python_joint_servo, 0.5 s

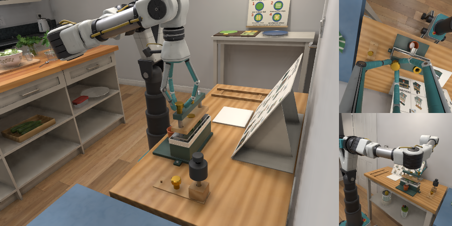R joints 63 83 -48 93 -93 105 109, 431 -503 205, 0 0 -100, 18 98 0, 28, tips 0 -20 198, 18 8 199, -16 14 199. Torso joints 415. Base. Camera 786 -1133 539, -47 76 -44, 87 49 -8
arm.servo_j([1.102, 1.454, -0.841, 1.631, -1.615, 1.826, 1.903])
arm.gripper.move(0.028)
arm.move_thumb(0.000, -0.020, 0.198)
arm.move_index(0.018, 0.008, 0.199)
arm.move_middle(-0.016, 0.014, 0.199)
torso.move(0.415)
base.move(0.000, 0.000, 0.000)

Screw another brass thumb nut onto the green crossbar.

arm.servo_j([1.146, 1.478, -0.803, 1.618, -1.599, 1.907, 1.703])
arm.gripper.move(0.043)
arm.move_thumb(0.000, -0.027, 0.199)
arm.move_index(0.024, 0.013, 0.199)
arm.move_middle(-0.024, 0.015, 0.199)
